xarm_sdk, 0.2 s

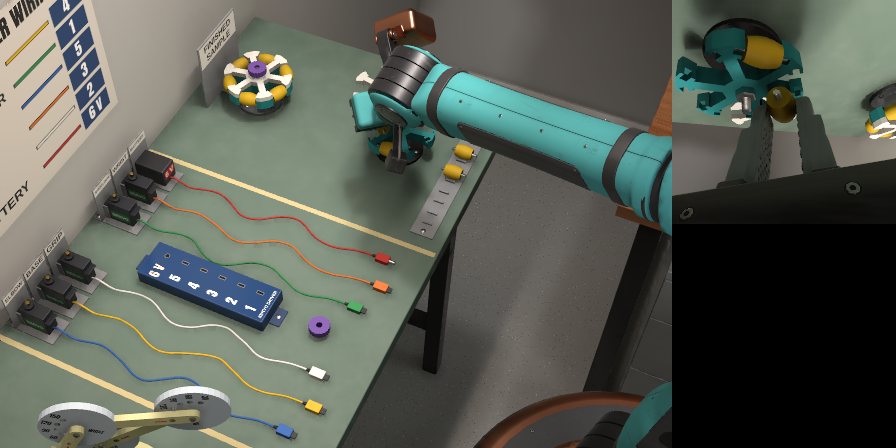R 590 -112 89, 45 -35 -82, 61 79 -1, 20. Camera -41 738 1164, 41 -47 -78, -78 -63 -2
arm.set_servo_cartesian([590.4, -112.2, 89.3, -179.5, 34.8, 142.7])
arm.set_gripper_position(152)

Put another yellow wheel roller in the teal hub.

arm.set_servo_cartesian([615.1, -115.6, 74.7, -179.4, 35.3, 133.3])
arm.set_gripper_position(4)
